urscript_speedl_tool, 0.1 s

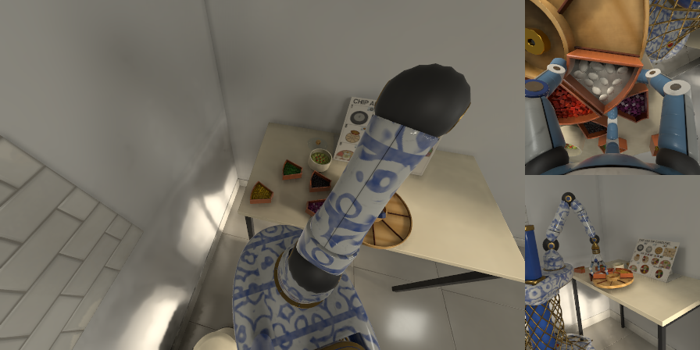R 323 698 318, 3 100 0, -99 3 -17, 92, tips 0 -75 146, 38 22 146, -37 22 146. Base. Camera 775, 0 82 57, 100 0 0

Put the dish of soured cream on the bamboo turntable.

speedl(in_tool([0.000, 0.000, 0.000, 0.00, 0.00, 0.00]), a=5)
rq_move(117)
set_thumb([0.000, 0.000, 0.000])
set_index([0.000, 0.000, 0.000])
set_middle([0.000, 0.000, 0.000])
set_base([0.000, 0.000, 0.00])
